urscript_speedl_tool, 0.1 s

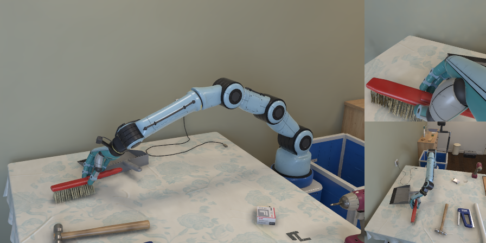R -349 753 1468, -41 88 -24, -50 0 86, 30, tips 18 31 148, 25 79 149, 5 79 148, -15 74 145, -33 76 130. Camera 815, 0 33 94, 100 -1 0

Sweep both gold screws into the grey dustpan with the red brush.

speedl(in_tool([0.017, 0.158, 0.013, 0.00, -0.01, 0.03]), a=5)
rq_move(221)
set_thumb([0.000, 0.000, 0.000])
set_index([0.000, 0.000, 0.000])
set_middle([0.000, 0.000, 0.000])
set_ring([0.000, 0.000, 0.000])
set_little([0.000, 0.000, 0.000])
